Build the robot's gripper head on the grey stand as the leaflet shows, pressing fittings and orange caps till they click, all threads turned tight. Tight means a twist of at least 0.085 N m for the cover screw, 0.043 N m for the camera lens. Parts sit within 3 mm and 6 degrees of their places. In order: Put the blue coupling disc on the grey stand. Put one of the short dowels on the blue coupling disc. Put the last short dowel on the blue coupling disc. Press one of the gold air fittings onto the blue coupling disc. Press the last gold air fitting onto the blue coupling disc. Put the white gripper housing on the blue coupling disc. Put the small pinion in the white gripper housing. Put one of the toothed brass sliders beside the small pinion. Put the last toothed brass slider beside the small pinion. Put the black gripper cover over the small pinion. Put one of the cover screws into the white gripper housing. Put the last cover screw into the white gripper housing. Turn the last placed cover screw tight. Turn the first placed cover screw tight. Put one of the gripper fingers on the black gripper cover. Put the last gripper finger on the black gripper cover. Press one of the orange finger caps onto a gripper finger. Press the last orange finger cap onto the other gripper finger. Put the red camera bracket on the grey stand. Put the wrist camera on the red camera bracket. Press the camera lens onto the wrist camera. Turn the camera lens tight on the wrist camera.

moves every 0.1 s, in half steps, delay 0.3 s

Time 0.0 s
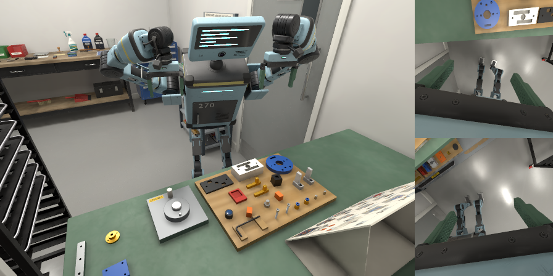C532 R459578463500600500401500485110e396554494 L569568461501600501401501484110e613544516

hold
R500494500e501504493 L500494500e502506494
R500482503e502508481 L499482502e505512481
R500468503e505500478 L499468502e502500481
R500456500498500499500e506478489 L500454503498500499500e498474493
R499444502497500500500e506458499 L499444504e492456504
R499442504e506452505 L499442504e491450508
R500452503e503454505 L500452503499500502500e494454508
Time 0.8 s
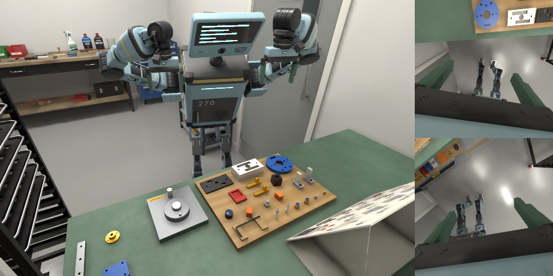C532 R459572464500600500401500485110e397554491 L569563461501600500401501484110e614544513

R500458500e502458507 L500456500e495458506
R500460500e502458507 L501458498e493460505
R500458500e501458508 L500458500e492458507
R500460500e502458510 L499460502e491458508
R500464500e502464507 L498464499e491462508
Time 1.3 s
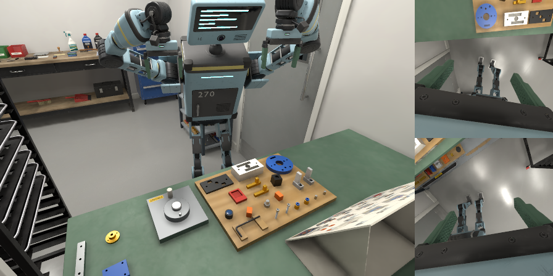C532 R459558464500600499401500485110e398543492 L569548462500600499401500484110e612532514

R500472497e501466508 L501474496e492464507
R501484496e501468511 L502486494501500498500e494468508
R502500494503500500500e503486503 L501502493503500500500
R502508494e500500500 L499510494
Re500506497
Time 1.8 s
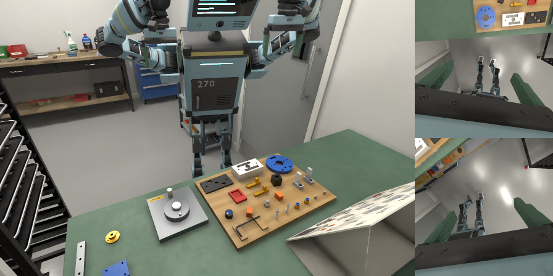C532 R459548464500600499401500485110e399532495 L569539462501600499401500484110e609521516

R499490502
hold
hold
L502506494500498500500
L503526480502496501500
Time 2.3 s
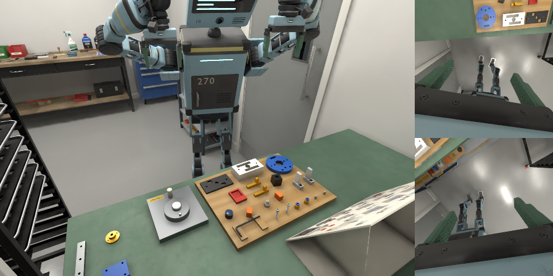C532 R459549463500600500401500485110e399530495 L569540461500600500401501484110e609520516

L507556462500492503500
L511588448500486503500
L516618436499482504500
L522644431499480504500
L527664434500480503500e511576473
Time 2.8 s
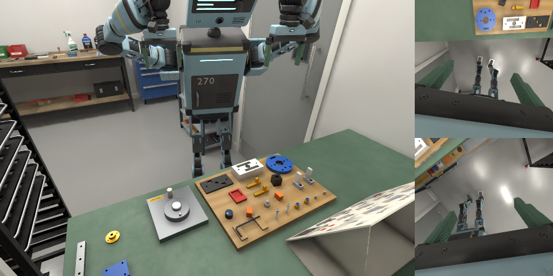C532 R459549463500600500401500485110e399530495 L570546457500600501402500481110e609523514

L530676444500480500500e510578478
L531682455498480499500e513584484
L531674471497484497500e513582490
L530658485497488497500e512576494
L524634496497492497500e510562498
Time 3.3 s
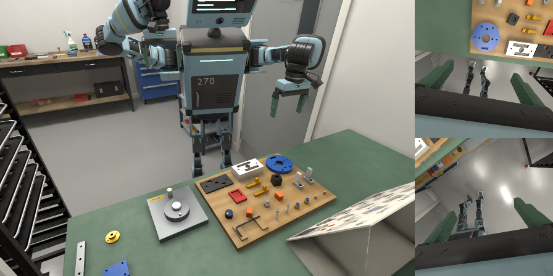C532 R459549463500600500401500485110e399530495 L576587440497600502407498463110e612543507

L517602501500494497500
L510562503498496499500
L505530504498498499500
hold
hold
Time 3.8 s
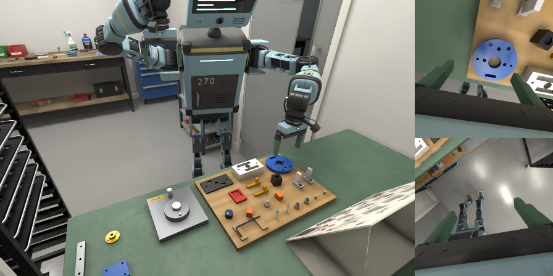C532 R460549463500600500401500485110e399530495 L583627436500600501412500453110e614562505

L500498500500500500460
L501502498500500500460
L503504500500500500460
L503506500500500500460
L503506500500500500473
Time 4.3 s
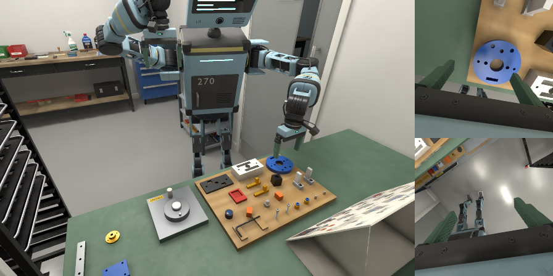C532 R459549463500600500401500485110e399530495 L584631436500600500412500452100e614563505

L502506501
L502508501
L503518500
L501528498
L500534500
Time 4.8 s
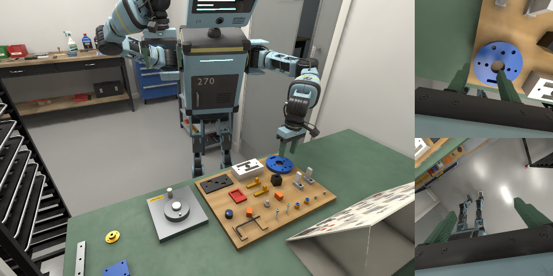C532 R459549463500600500401500485110e399530495 L584633436500600500412500452051e615564506

L500530500
L500520500
L500510500
hold
hold
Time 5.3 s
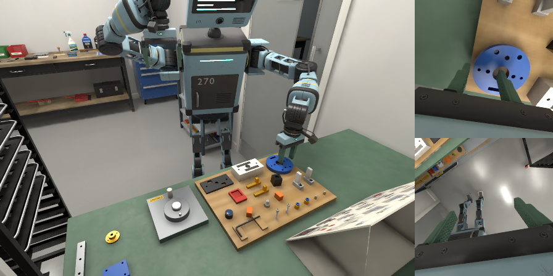C532 R459549463500600500401500485110e399530495 L585640436500600500412500452051e614568505

L500500500500500500460
L500500500500500500460
L500500500500500500460
L500500500500500500490
L500500500500500500490
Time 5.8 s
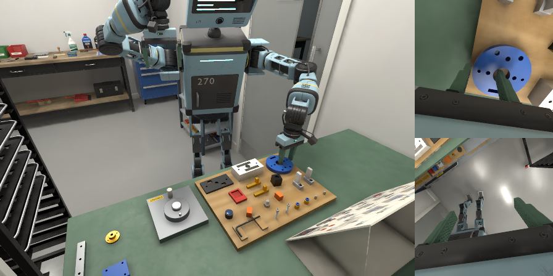C532 R459549463500600500401500485110e399530495 L585641436500600500412500452041e614569505

L500496500500500500490
L500488500
L498476499
L498462499
L500446500
L500434500
L498434499
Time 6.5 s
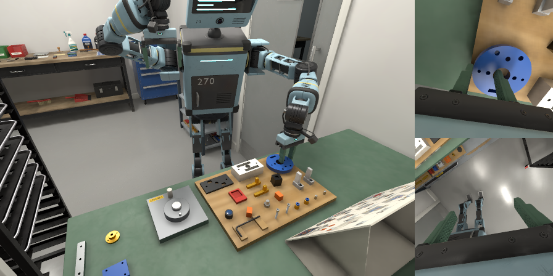C532 R459549463500600500401500485110e399530495 L585639436501600500412501453041e614568505

L500444500
R500500500 L500466500
hold
hold
hold
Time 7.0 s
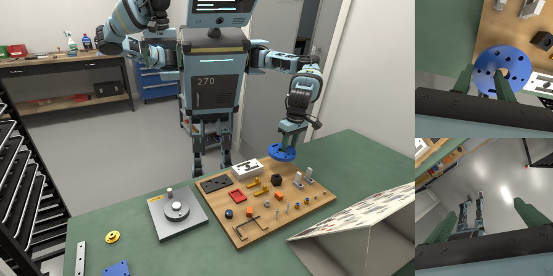C532 R459549463500600500401500485110e399530495 L585624436500600500412500452041e615560506

hold
B503499498
B510495492
B521489483
B532484474
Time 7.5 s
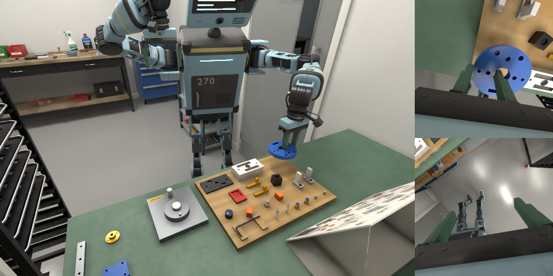C532 R459548463500600500401500485110e399530495 L585622436500600500412501453041e615560506

B541479467
B548475461
B552472457
B555470455
B555470455
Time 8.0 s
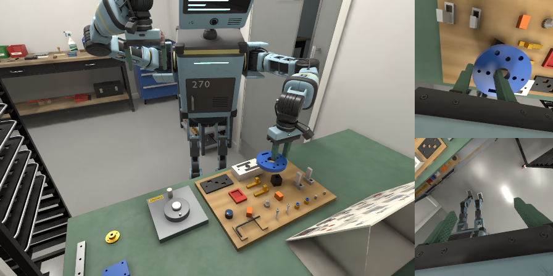C532 R447548453500600500400500492110e389530489 L570622417500600500409500459041e605560484

B553471456
B549474459
B543478464
B535482471
B526486479
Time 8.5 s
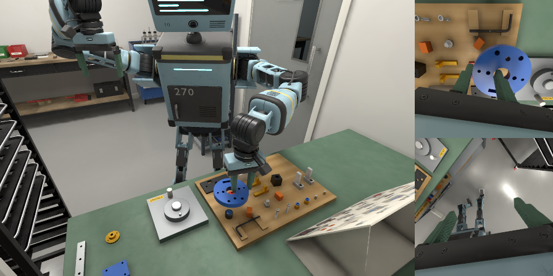C532 R411549431500600500401500511110e363530479 L525623373501600500403501477041e576560437

B515492488
hold
hold
hold
hold
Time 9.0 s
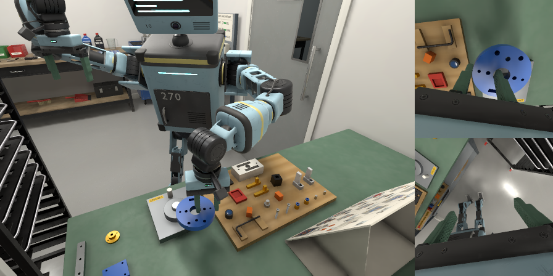C532 R393549424501600500402501519110e348530475 L502623356501600500401501485041e555560412

hold
hold
hold
hold
L490482512499490502500
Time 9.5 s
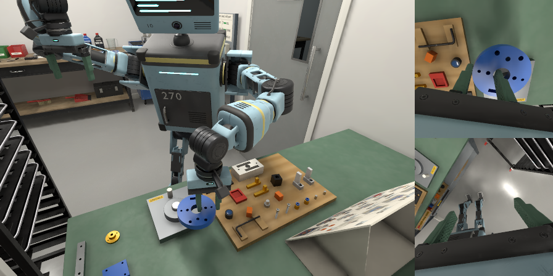C532 R394549425500600500402500519110e348530475 L503622357501600500401501485041e556560413

L474470526499480502500
L452476546500476503500
L435496565502476501500
L432516569502476501500
L440528559500478503500
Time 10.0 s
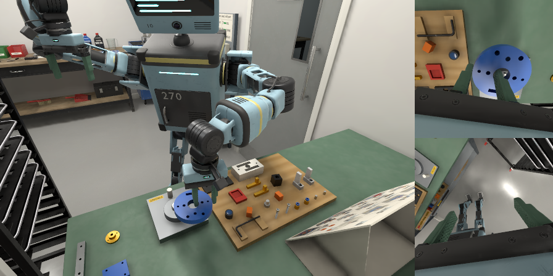C532 R395549425500600500402500519110e348530475 L500619361500600499403500475041e556558413

L460536540500482503500
L480534522499488502500
L492520509
hold
hold
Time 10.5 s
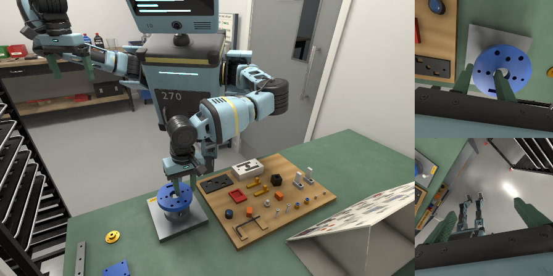C532 R394549425500600500402500519110e348530475 L485624375500600499409499458041e552559412

hold
L503506497
L505514497501500498500
L505518497
L503516497
L503510497
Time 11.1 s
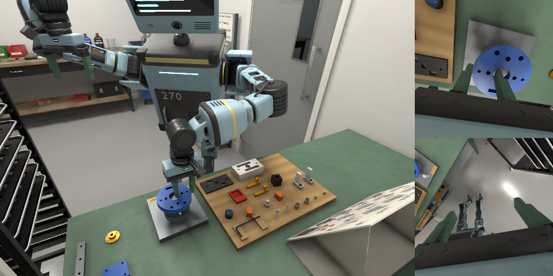C532 R394549425500600500402500519110e348530475 L484628376500600499410499456041e551561412

L501504498
hold
L500502500
L500504500
L499506502
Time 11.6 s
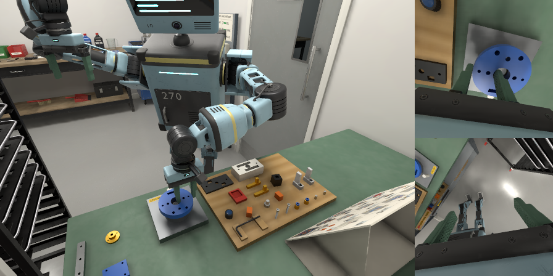C532 R395549425500600500402500519110e348530475 L485632375501600500410500456041e551563411

L499506502
L500506500
L500508500
L500508500
L500506500
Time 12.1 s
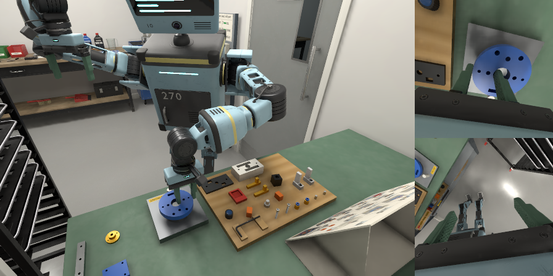C532 R395549425500600500402500519110e348530475 L485634375501600500410501456041e551564411

L500504500
hold
hold
L500504500501500498510
L500504500501500498507
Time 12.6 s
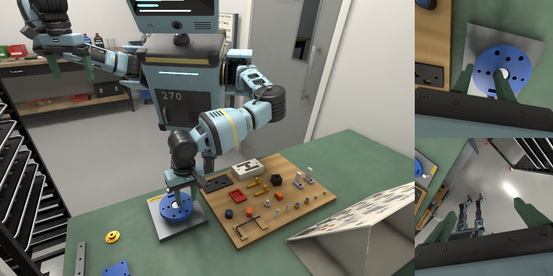C532 R395549425500600500402500519110e348530475 L485635375500600500410500456041e551565411

hold
hold
L502500501500498500500
L506480502
L517456501500498500500
L552454503500496500500e550468512
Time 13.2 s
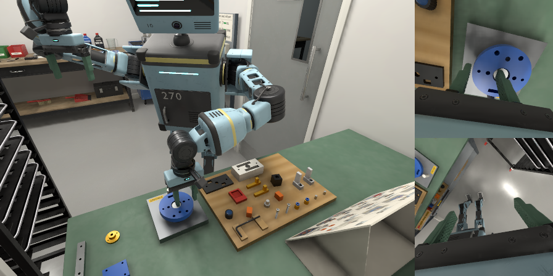C532 R395549425500600500402500519110e348530475 L485635375501600500410501456048e550565411

L591470509500492500469e581474521
L609486511500492500500e594486530
L612498511501492498500
L611504509501492498500
L608504510500492500500
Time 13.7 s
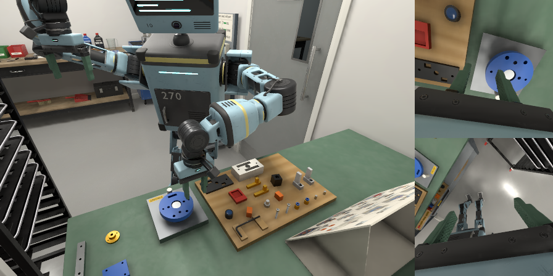C532 R394548425500600500402501519110e348530475 L496627376501600500412500452044e561560414

L611504509500492500500
L611504509500492500500
L611506509503492500500
L609506511503492500500e560500553
L611506509500490500500e559498560
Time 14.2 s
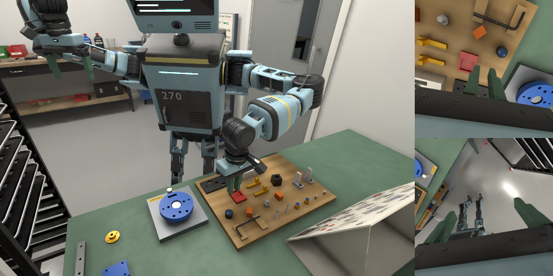C532 R394549425500600500402500519110e348530475 L526628379501600500416500445017e586560426

L611504509498490499500
L611502509498492499500
L612508511501492498500
L609506508501492498500
L608508510500492500500
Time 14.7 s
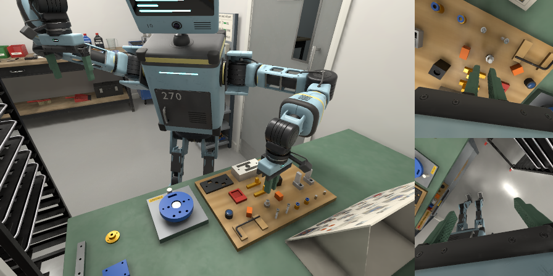C532 R394548425500600500402500519110e348530475 L554629382500600500421500439017e603561443

L603514509500494500500
L596522508500496500500
L569530507
L540530504
L517518501
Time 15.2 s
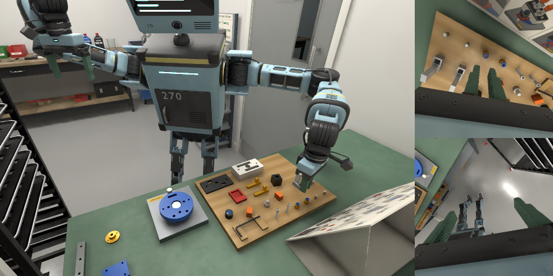C532 R394549425500600500402500519110e348530475 L584631386500600501425500433017e611564457

L506506499
hold
hold
L497508500501500498500
L496516502
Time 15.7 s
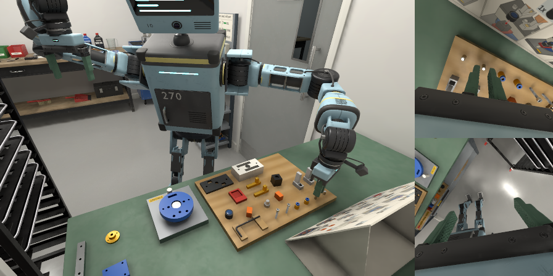C532 R394549425500600500402500519110e348530475 L597637387500600501426500433017e613565460

L497524503
L499526502
L500518500
L500510500
hold
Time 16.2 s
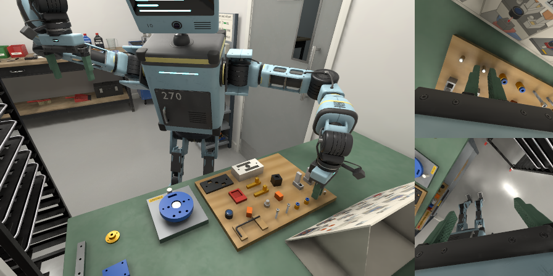C532 R394549425500600500402500519110e348530475 L597641387501600501426501433017e612565459

hold
L500500500500500500483
hold
hold
hold
